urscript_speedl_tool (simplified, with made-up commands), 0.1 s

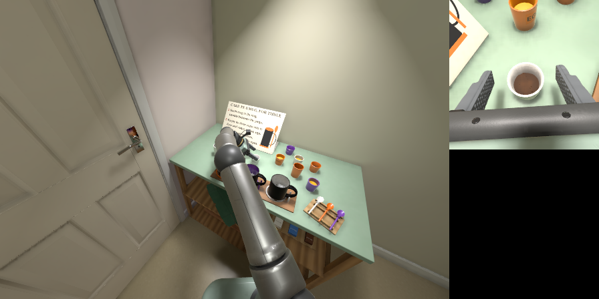R 184 590 697, 76 64 0, 0 0 -100, 80. Camera 667, 0 63 78, 100 0 0

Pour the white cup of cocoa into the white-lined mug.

speedl(in_tool([-0.062, -0.001, 0.093, 0.00, 0.00, 0.00]), a=5)
rq_move(69)
